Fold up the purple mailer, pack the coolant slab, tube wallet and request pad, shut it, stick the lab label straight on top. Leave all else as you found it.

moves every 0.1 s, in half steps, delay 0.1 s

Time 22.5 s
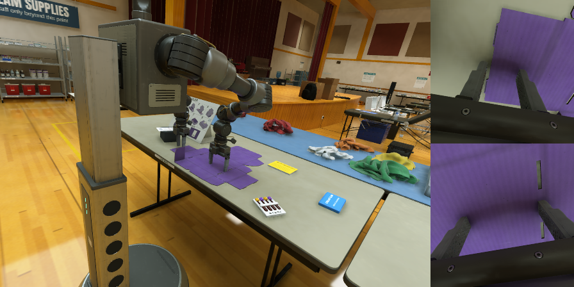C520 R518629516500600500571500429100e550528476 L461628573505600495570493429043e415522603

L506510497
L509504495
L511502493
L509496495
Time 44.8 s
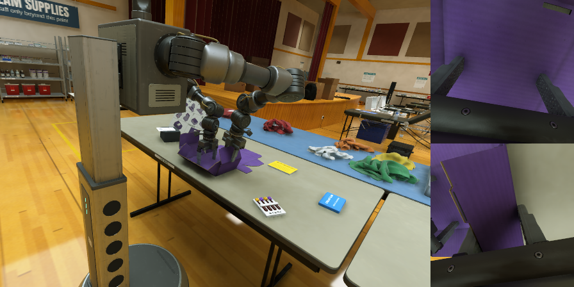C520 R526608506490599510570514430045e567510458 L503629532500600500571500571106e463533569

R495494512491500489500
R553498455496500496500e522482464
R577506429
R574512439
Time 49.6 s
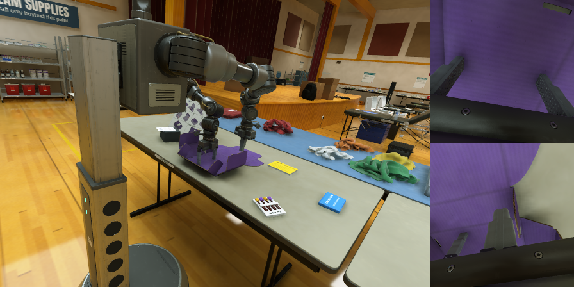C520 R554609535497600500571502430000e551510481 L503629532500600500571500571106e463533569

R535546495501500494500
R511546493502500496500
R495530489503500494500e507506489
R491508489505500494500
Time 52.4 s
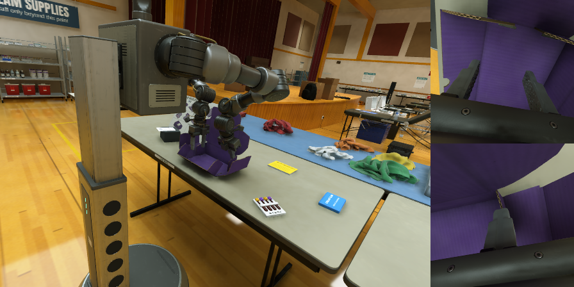C520 R536611512533588534571500430000e561513468 L485607531501600500571499570049e461511580

L432486540e451486546
L463508535e463502533
L496520526
L522520526
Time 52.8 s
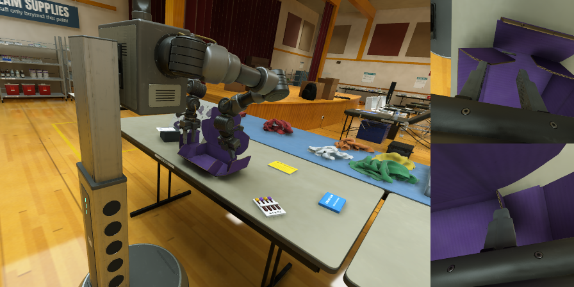C520 R536611512533588533571500430000e561513468 L476606538500600500571500570044e454510587

L537518534
L539526538
L535532537500500500482
L526530527
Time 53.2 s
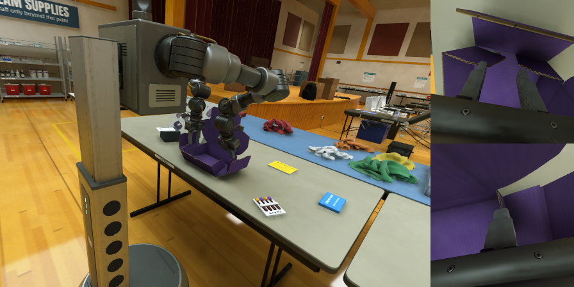C520 R536611512533588534571500430000e561513468 L484609546499600500571501570044e452511588

L515526513
L508522505
R504506500 L504516502
R502490498
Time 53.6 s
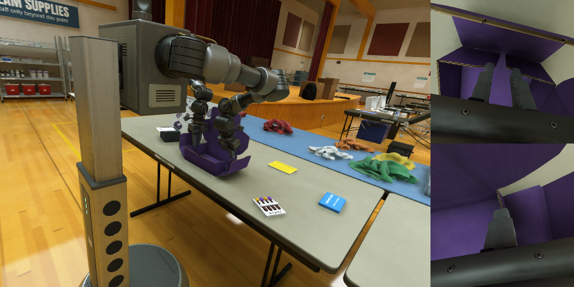C520 R536611512533588534571500430000e561513468 L486613548500600500571500570026e452513588

R499466490498502502540 L500510498
R495442465489502511540
R498432436478500522540
R512440421476500524540
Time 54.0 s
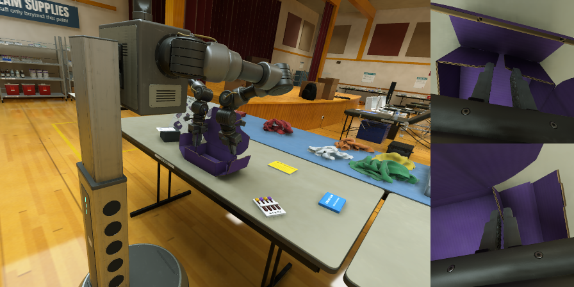C520 R536600505526593526571500429021e565503464 L486613548500600500571500570026e452513588

R530452418478502520527e542440418
R552474421487500513500e542460400 L498510498500500500500
R566494424493500507500e541488383
R560522435497500508500e533518387
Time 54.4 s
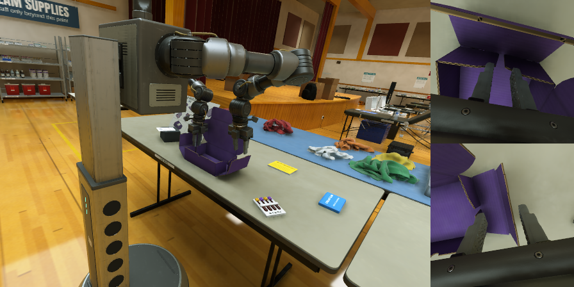C520 R545594488516597516570500429048e574495442 L486613548500600500571500570026e452513588

R544548456501500506500e521538412
R522580478503500506500e507564444
R506590499507500507500e499572466
R498564502e498554480
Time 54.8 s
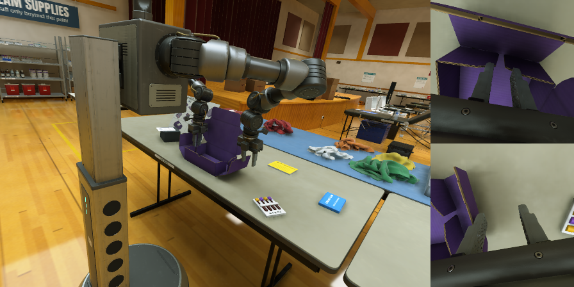C520 R551606482511598518570505429048e576503430 L486613548500600500571500570026e452513588

R500522502e499520492
R498502502
hold
hold
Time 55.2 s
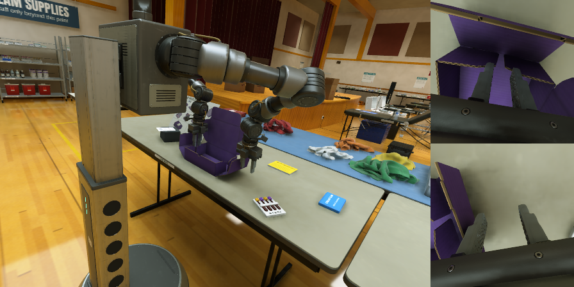C520 R551612482510598520570507429048e576509427 L486613548500600500571500570026e452513588

hold
R500500502
R498498502500500502500
hold
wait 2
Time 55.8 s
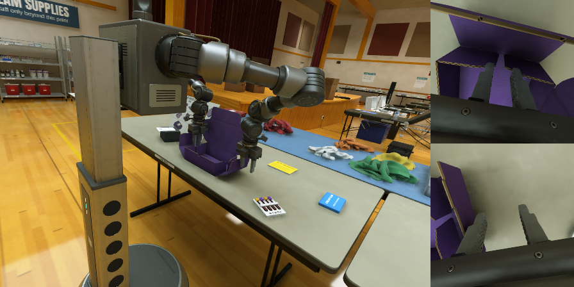C520 R551611482510598520570507429048e576509427 L486613548500600500571500570026e452513588

R477500526509500507500
R453498552521500516500
R446488557524500520500
R446478555526500523500
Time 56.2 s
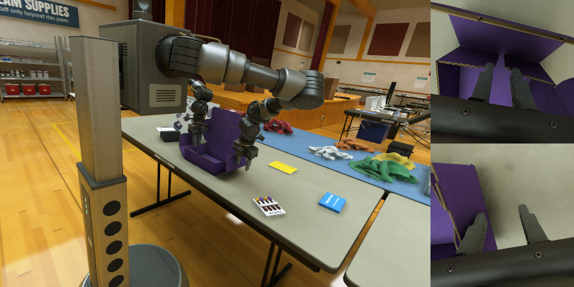C520 R543610490500595531569522431047e576513426 L486613548500600500571500570026e452513588

R455482552528502519500e498520476
R463490547529504513500
R470500545524506504500
R474508544518506498500
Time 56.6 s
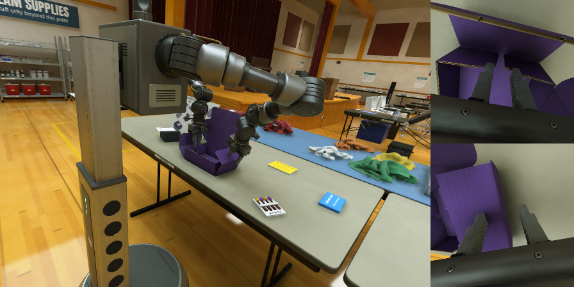C520 R534608501493587549564541436047e575518422 L486613548500600500571500570026e452513588

R476516542511506489500
R476522540502506480500
R478524536495506473500
R485522531489506469500
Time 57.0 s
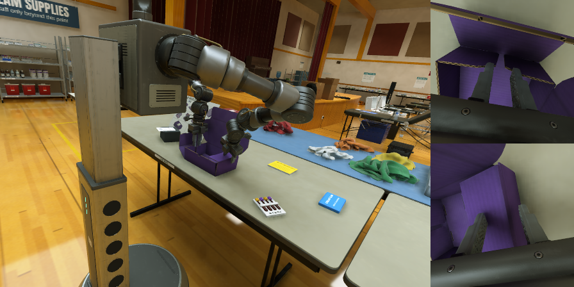C520 R529612509506586551567535434048e571525435 L486613548500600500571500570026e452513588

R492524523485504468500
R496526516481502470500
R499530510480502474500
R499530506482500478500
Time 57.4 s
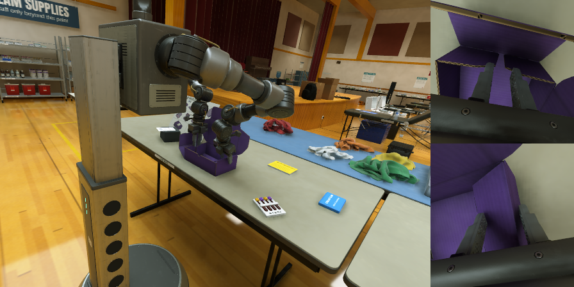C520 R528616512526588541570511430048e562527459 L486613548500600500571500570025e452513588

R500528502485500485500
R502524500489500491461
R507518495
R511512491
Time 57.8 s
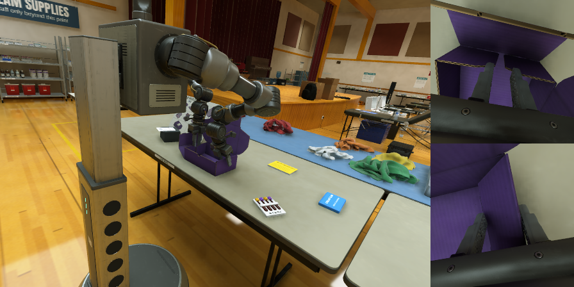C520 R528621512533588534571500430046e557529467 L486613548500600500571500570026e452513588

R513508487e511494487
R511506489e509494489
R507506493e507500489
R507506495
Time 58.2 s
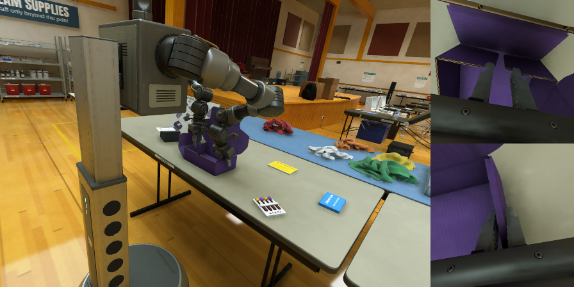C520 R531621509533588534571501430012e559528465 L486613547500600501571500570026e452513588

R507508495
R507514495
R506524497498500500497
R504536496
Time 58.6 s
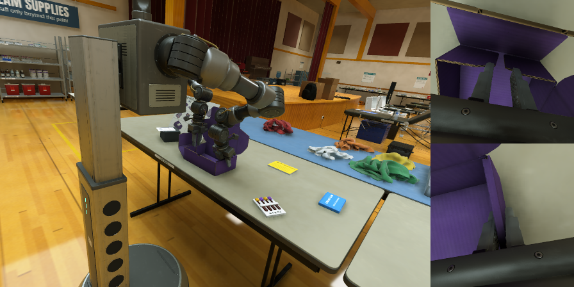C520 R531623509533588535571501430010e559529463 L486613548500600500571499570026e452513588

R506538497
R504536496
R504534496
hold
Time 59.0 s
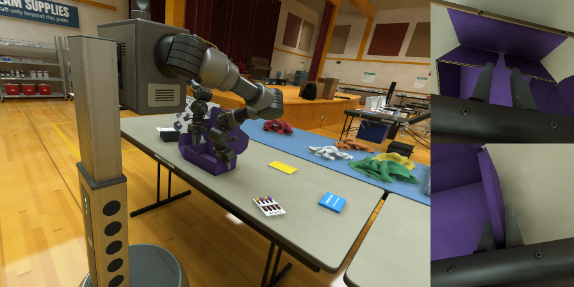C520 R531625509532589533571500430010e559531462 L485613548500600500571499570026e452513588

hold
hold
hold
R506518499 L502490498
R506514499 L500470500500506500523
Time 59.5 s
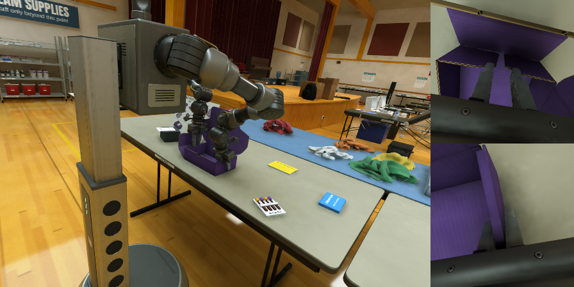C520 R531626509531589532571500430009e559531462 L485613548500600501571499570026e452513588

R506512499 L498460504506536501500
L493462509512570501500e517450494
L493464511516588502500e517450494
L493466513516592500500e511454495
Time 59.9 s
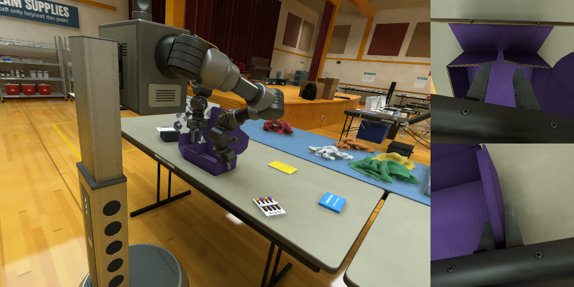C520 R531626509531589532571500430009e559531462 L484605549501600506591496541047e454504587

L491468513516594502500e508456497
L489468515516594502500e500462502
L489470515516592500500e493464505
L486474517516588500500e483470512
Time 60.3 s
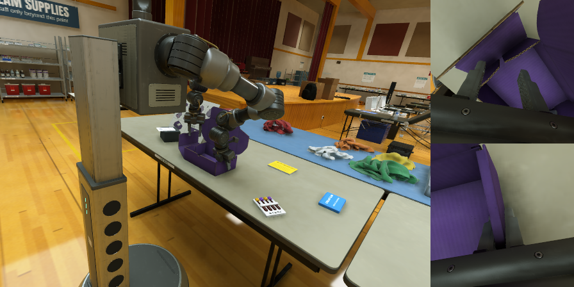C520 R531626509531589532571500430009e559531462 L481597552509598515596495472048e454495588

L475476526512574501500
L462480541508552503500
L446490557502526504500
L437504566498508504500
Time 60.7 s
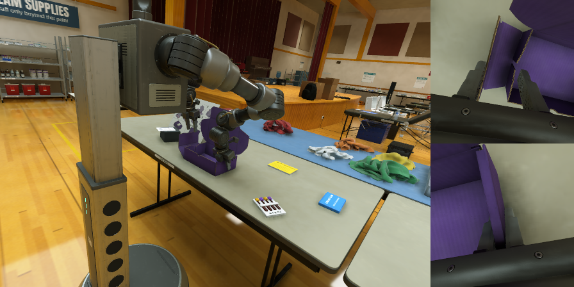C520 R531626509531589532571501430009e559531462 L475592558516597517572500430048e442491596

L451530554494500499500
L471558533494500497500
L489582513494500495500e454570516
L500590500493500493500e465574507
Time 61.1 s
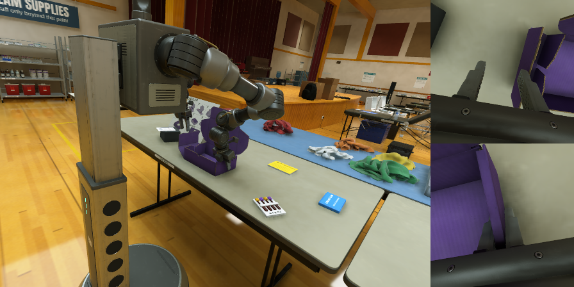C520 R531626509531589532571500430009e559531462 L465601568517598513570497429048e425501603

L504560498e475552506
L502522500
hold
hold
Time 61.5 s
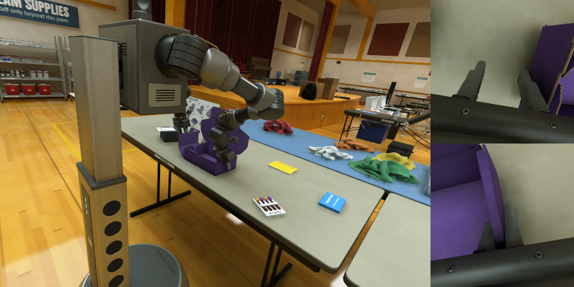C520 R531626509531589532571500430009e559531462 L465611568519598510570493429048e422508604

hold
hold
L504500498
hold
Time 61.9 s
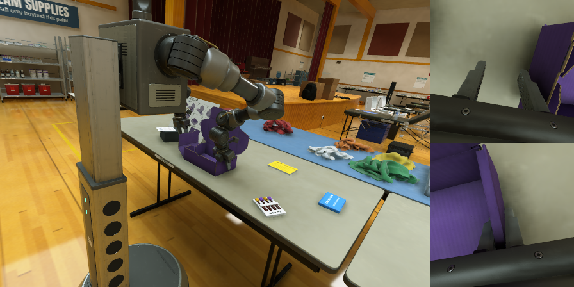C520 R531626509531589532571500430009e559531462 L465611568520598510570493429048e422508604

hold
L502500498
hold
L504500496498498498500
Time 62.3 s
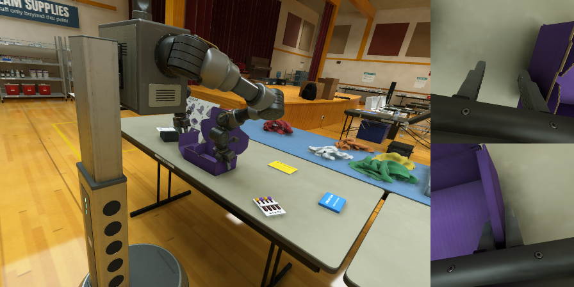C520 R531626509531589532571500430009e559531462 L465611568520598510570493429048e423508604

L520500480489498487500
L538496461480498476500
L547488452477498472500
L553482449477498472500
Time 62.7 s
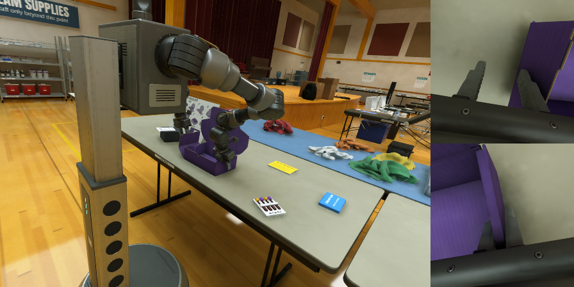C520 R531626509531589532571500430009e559531462 L469610563528596503570482431048e418511605

L555486455481498470500e466534499
L552494465489496471500
L547506472500492478500
L545518474511492485500
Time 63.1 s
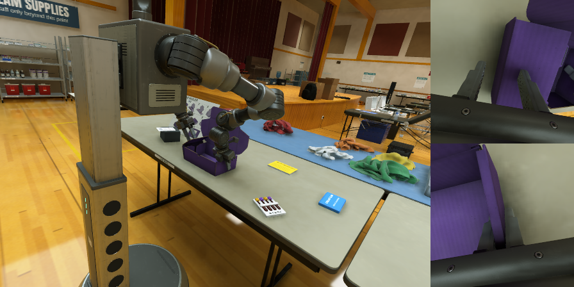C520 R531626509531589532571500430009e559531462 L481608553550586493565457437048e412520604

L543524474520492496500
L540526478527492507500
L536524485533494513500
L529522491535498515500
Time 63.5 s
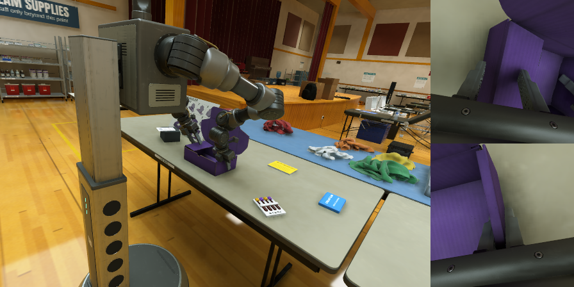C520 R531626509531589532571500430009e559531462 L489612548550586509568467434048e434525595

L518526498532498521500
L510532501528498525497
L506534501520498522508
L504532500515500515490e545514454
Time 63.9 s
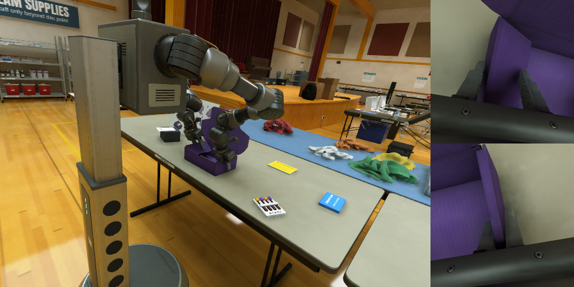C520 R531626509532589532571500429009e559531462 L492617547539588528571490430049e454526583

L502524502507500507490e523510474
L495516508502500502490
L493510507498500500469
L487510513
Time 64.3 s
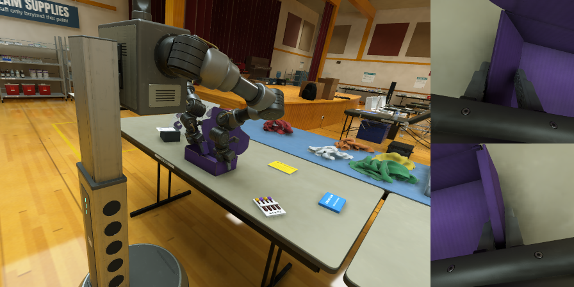C520 R531626508532589532571500429009e559531462 L491621548533588534571500430037e458528578

L484506517
L486502517
L491504513
L499508506
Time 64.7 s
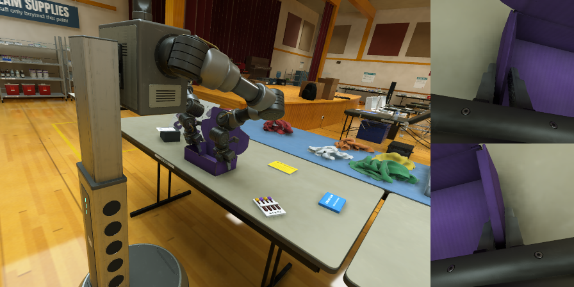C520 R531626509532589532571500430009e559531462 L489622550534588533571499430012e455528580

L500518504
L500532504
L500542504500498502497
L500542504
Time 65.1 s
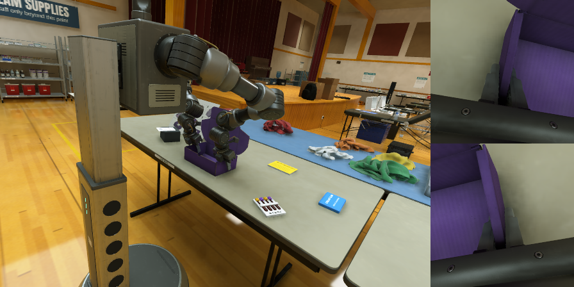C520 R531626509531589532571500430009e559531462 L489624551534588534571500430010e454530580

L500534504
hold
hold
L501528506502500498500
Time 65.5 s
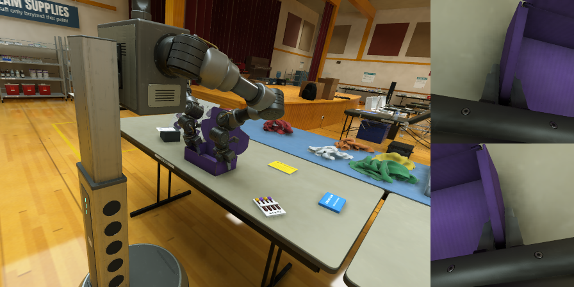C520 R531626509531589532571500430009e559531462 L488625551532589533572500430009e454530580

hold
hold
hold
R504504500502500496525 L501514506502500496525
R504500500 L501504506
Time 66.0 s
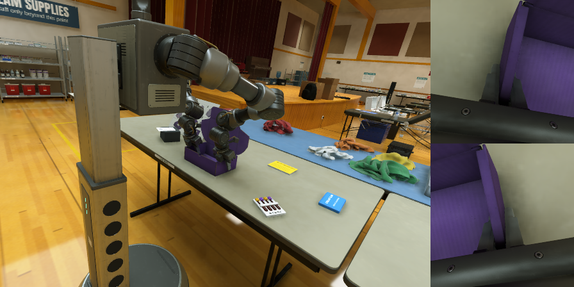C520 R531626509531589532571500430009e559531462 L488626551532589532572500430009e454530580

R504496500 L503498506
R504486500 L504490504
R502450500 L500462502
R504410498502500498540e508436523 L500430502e535436493
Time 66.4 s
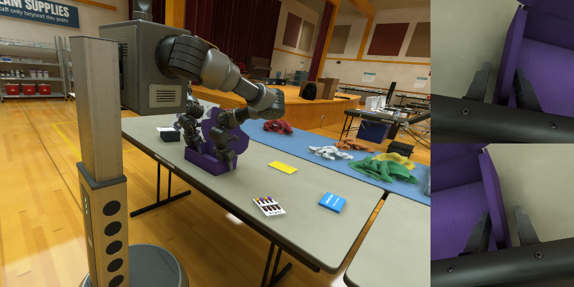C520 R532621509532589533571500430034e560528463 L489622551533589533572500430034e455528581

R513400489500502502540e516406522 L498408504e543404494
R529416473493504505540e526400499 L487408511498500504500e517404510
R555450447487508513540e548426436 L458438536482498522500
R578482425482512520528e564466374 L434470560466498539500
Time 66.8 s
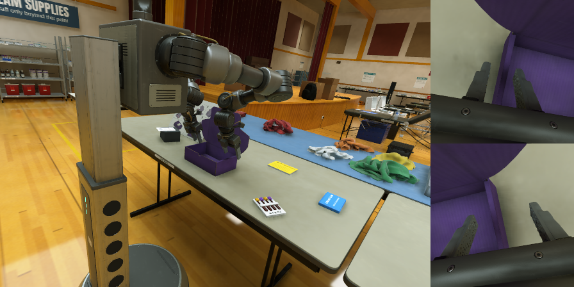C520 R538603502529591529569501427092e566510460 L485604555527592529572500431034e455510586

R588496416480514524500 L421488571456500544500
R589498414480512524500 L421492567454502542500
R591498410482512524500 L448494541467500527500
R589498412482514522500 L483496510
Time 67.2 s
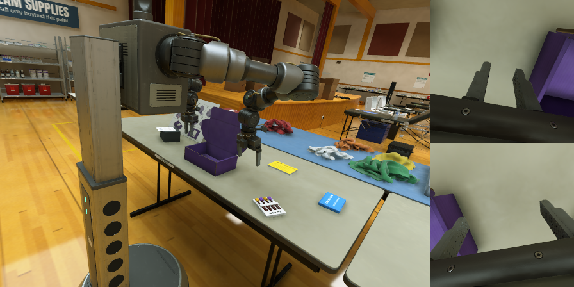C520 R557603484514598513562501421105e576506430 L470603568501600501572500430034e430503602

R591498410482514522500 L498498500498500502500
R584500416482512522500
R551500449489508515500
hold
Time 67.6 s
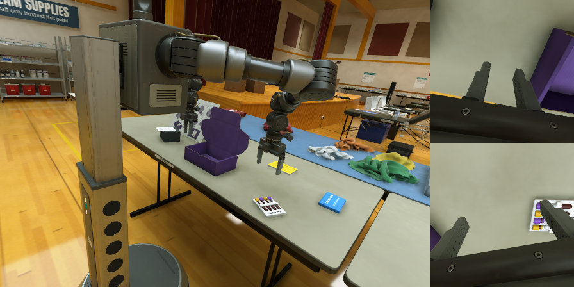C520 R573602468499600501554501416105e577503415 L470602567500600500572500430034e429503602

R500498502
hold
hold
hold
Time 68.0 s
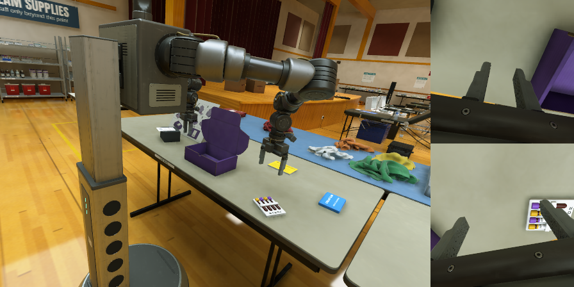C520 R573602468500600500554500416105e577503415 L470602568500600500572500430034e429503602

R500502496 L500500498
R500502496 L496500498
hold
hold
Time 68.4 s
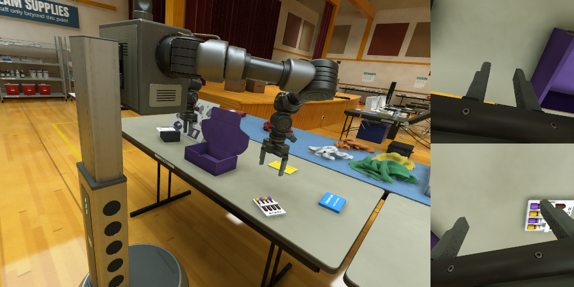C520 R574602467500600500554500416105e577503415 L469602567500600500572500430034e429503602

hold
B501500501
B506500510
B516500527
R499502506 B527501545
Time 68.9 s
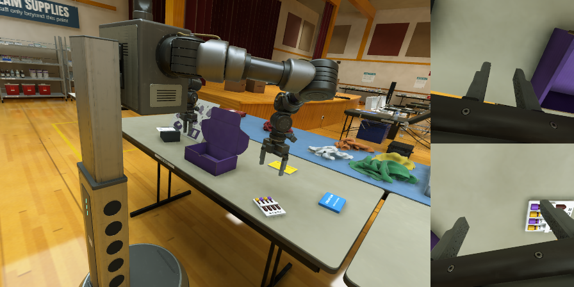C520 R574602471500600501556501417105e581503422 L468602569500600500573500432034e427503604

R501504512 L501506510 B535502557
B537502561
R499500506 B536502557
B531501549
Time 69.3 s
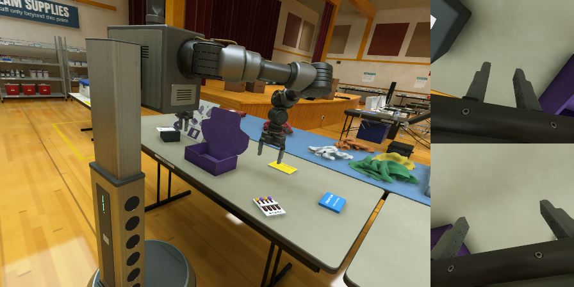C520 R580603509499600500569500428105e594503462 L459603587500600500584500445034e410503613

B522501536
R501498492e500494504 B510500517
L501496494
R501498492 L503496494
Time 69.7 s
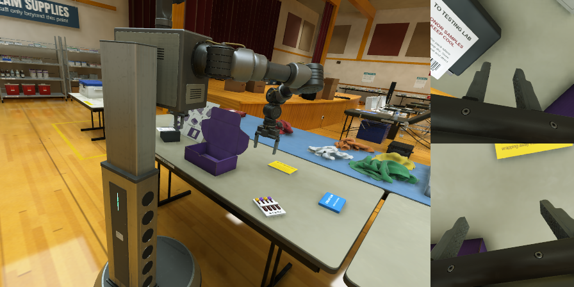C520 R580603528500600500575500434105e597503478 L452603595500600499588500453034e404503616

hold
hold
hold
hold
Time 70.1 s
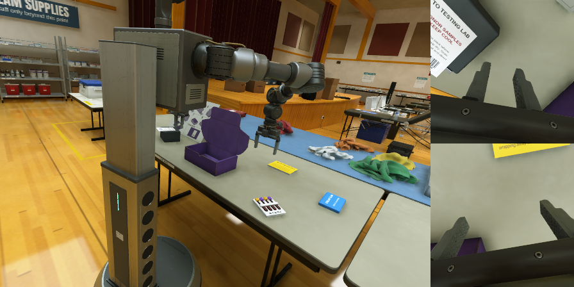C520 R580603526500600500575500434105e598502477 L453602594500600500588500453034e404503616

hold
hold
R544502476
R591504456
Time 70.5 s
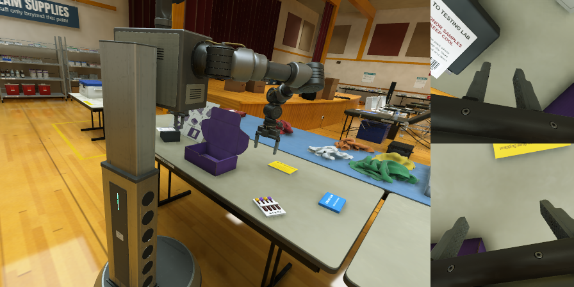C520 R581602526500600500575500434105e598502475 L453602594500600500588500453034e404503616

R610506446
R607506448
R608504446
R606504446e504496462
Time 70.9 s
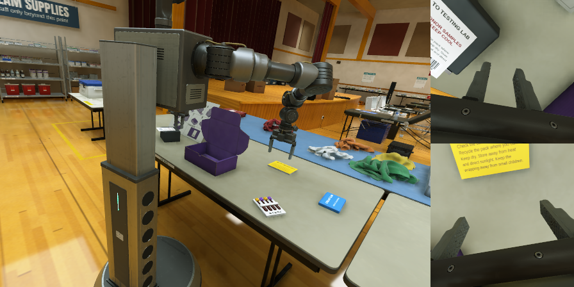C520 R604604515499600500575501434105e600502462 L453602594500600500588500453034e404503616

R600504441e503492470
R591504436e503498470
R580506423
R569508410
